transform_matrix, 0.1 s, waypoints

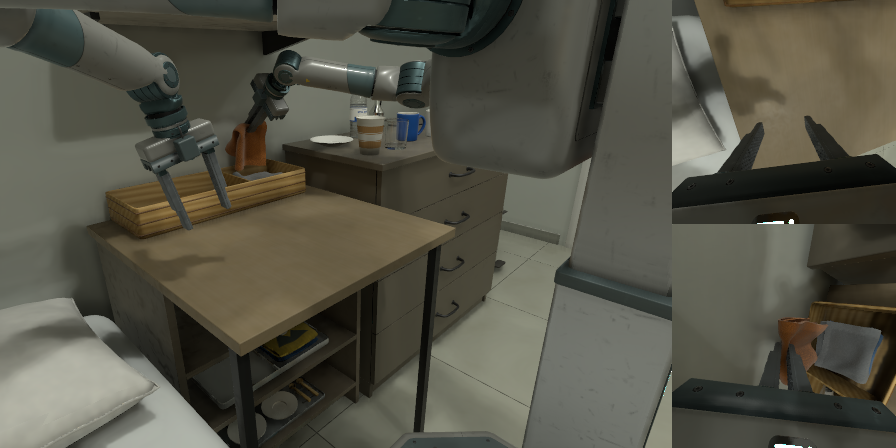R 933 -163 967, 75 0 -66, -66 0 -75, 11. L 545 221 883, 0 -26 -97, -5 -96 26, 75. Base. Camera -176 597 1160, 65 -67 -37, -72 -70 -1
right matrix: 0.002 -0.656 0.755 0.933 -1.000 -0.002 0.001 -0.163 0.001 -0.755 -0.656 0.967; gripper: 0.011
left matrix: 0.999 -0.049 -0.001 0.545 -0.047 -0.965 -0.258 0.221 0.012 0.258 -0.966 0.883; gripper: 0.075
base: 0.000 0.000 0.000

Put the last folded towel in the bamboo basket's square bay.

right matrix: 0.001 -0.655 0.755 0.941 -1.000 -0.001 0.001 -0.165 0.000 -0.755 -0.655 0.964; gripper: 0.010
left matrix: 0.999 -0.043 -0.001 0.545 -0.041 -0.963 -0.265 0.222 0.010 0.265 -0.964 0.883
